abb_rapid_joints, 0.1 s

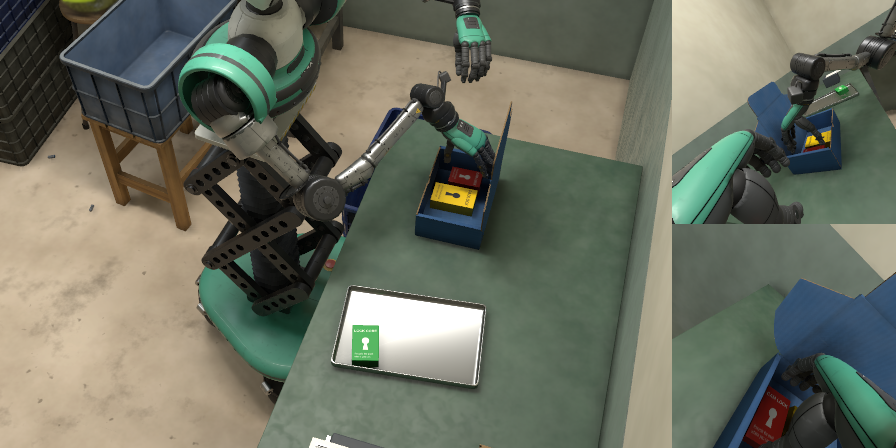R joints 45 6 -59 97 9 -91 55, 476 81 924, 1 0 -100, 99 10 1, 81, tips 15 -1 125, 21 95 126, 4 95 125, -13 96 122, -27 94 107. L joints -22 69 23 114 125 -57 -56, 395 271 1016, 10 -43 -90, -50 76 -42, 45, tips 15 -17 124, 21 -77 125, 4 -77 125, -12 -77 121, -28 -79 109. Torso joints 311. Base. Camera 776 -1335 2409, -27 58 -77, 92 39 -3
T_ROB_R: MoveAbsJ [45.1,6.2,-59.5,96.9,8.7,-90.7,55.1], vmax, fine, tool0;
T_ROB_R: g_MoveTo 81.1;
T_ROB_R: Set_thumb [15.4,-1.2,124.6];
T_ROB_R: Set_index [21.2,94.7,125.8];
T_ROB_R: Set_middle [4.0,95.1,125.2];
T_ROB_R: Set_ring [-12.7,95.8,121.8];
T_ROB_R: Set_little [-27.2,94.4,107.0];
T_ROB_L: MoveAbsJ [-22.4,69.1,22.6,114.0,124.6,-56.8,-56.4], vmax, fine, tool0;
T_ROB_L: g_MoveTo 45.2;
T_ROB_L: Set_thumb [14.9,-16.7,124.1];
T_ROB_L: Set_index [20.9,-76.7,125.4];
T_ROB_L: Set_middle [3.7,-77.0,125.1];
T_ROB_L: Set_ring [-12.3,-77.4,121.4];
T_ROB_L: Set_little [-27.5,-79.4,109.0];
Set_torso [310.6];
Set_base [0.0,0.0,0.0];

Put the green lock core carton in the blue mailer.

T_ROB_R: MoveAbsJ [47.1,5.7,-57.4,98.7,10.8,-94.4,53.1], vmax, fine, tool0;
T_ROB_R: g_MoveTo 81.9;
T_ROB_R: Set_thumb [15.4,-2.2,124.6];
T_ROB_R: Set_index [21.1,94.1,125.7];
T_ROB_R: Set_middle [4.0,95.3,125.2];
T_ROB_R: Set_ring [-12.6,95.4,121.7];
T_ROB_R: Set_little [-27.2,96.4,107.0];
T_ROB_L: g_MoveTo 44.9;
T_ROB_L: Set_thumb [15.0,-16.8,123.9];
T_ROB_L: Set_index [20.9,-76.4,125.4];
T_ROB_L: Set_ring [-12.2,-77.5,121.4];
T_ROB_L: Set_little [-28.0,-78.8,109.3];
